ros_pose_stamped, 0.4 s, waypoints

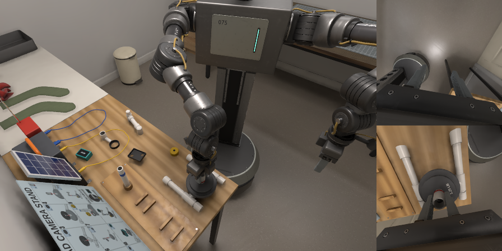R 602 -9 850, 1 1 -100, -91 41 0, 27. L 479 374 944, 0 0 -100, 95 -31 0, 60. Base. Camera 1013 90 1587, -64 -23 -73, -31 95 -2
right_pose: {position: {x: 0.6015, y: -0.0092, z: 0.8497}, orientation: {x: -0.545, y: 0.839, z: 0.001, w: 0.004}}
right_gripper: {position: 0.0270}
left_pose: {position: {x: 0.4785, y: 0.3738, z: 0.9439}, orientation: {x: -0.809, y: -0.588, z: -0.001, w: 0.000}}
left_gripper: {position: 0.0602}
base: {forward: 0.0000, left: 0.0000, turn_left: 0.000}

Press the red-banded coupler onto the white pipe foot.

right_pose: {position: {x: 0.6018, y: -0.0091, z: 0.8535}, orientation: {x: -0.545, y: 0.838, z: 0.001, w: 0.002}}
right_gripper: {position: 0.0000}
left_pose: {position: {x: 0.4797, y: 0.3739, z: 0.9436}, orientation: {x: -0.809, y: -0.588, z: 0.000, w: 0.001}}
base: {forward: -0.0001, left: 0.0000, turn_left: 0.000}
